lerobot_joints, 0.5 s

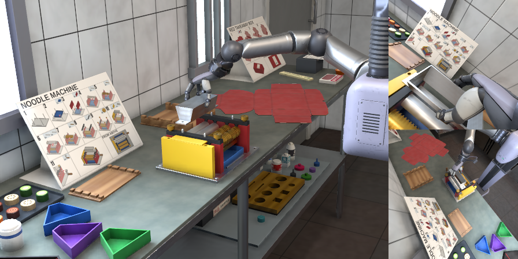R joints 112 32 72 83 -93 -53 61, 624 -32 193, 0 27 -96, 100 -1 0, 54, tips 13 7 104, 20 74 105, 5 73 105, -8 37 47. Torso joints 769. Base. Camera -229 1378 714, 49 -80 -35, -86 -51 -3
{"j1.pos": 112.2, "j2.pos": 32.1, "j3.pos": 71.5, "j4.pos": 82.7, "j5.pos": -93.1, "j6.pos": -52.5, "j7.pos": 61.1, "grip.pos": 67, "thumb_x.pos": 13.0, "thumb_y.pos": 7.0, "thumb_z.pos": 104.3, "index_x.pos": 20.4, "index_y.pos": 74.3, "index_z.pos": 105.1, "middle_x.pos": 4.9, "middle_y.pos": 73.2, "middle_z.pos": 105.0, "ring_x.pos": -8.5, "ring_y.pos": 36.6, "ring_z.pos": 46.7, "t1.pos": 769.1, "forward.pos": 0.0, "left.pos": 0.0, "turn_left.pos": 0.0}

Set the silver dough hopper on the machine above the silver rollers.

{"j1.pos": 110.8, "j2.pos": 32.4, "j3.pos": 70.3, "j4.pos": 83.5, "j5.pos": -94.3, "j6.pos": -50.3, "j7.pos": 62.5, "grip.pos": 49, "thumb_x.pos": 14.4, "thumb_y.pos": 28.0, "thumb_z.pos": 101.3, "index_x.pos": 19.9, "index_y.pos": 62.4, "index_z.pos": 105.1, "middle_x.pos": 5.4, "middle_y.pos": 61.8, "middle_z.pos": 103.1, "ring_x.pos": -8.4, "ring_y.pos": 36.2, "ring_z.pos": 47.1, "t1.pos": 769.1, "forward.pos": 0.0, "left.pos": 0.0, "turn_left.pos": 0.0}
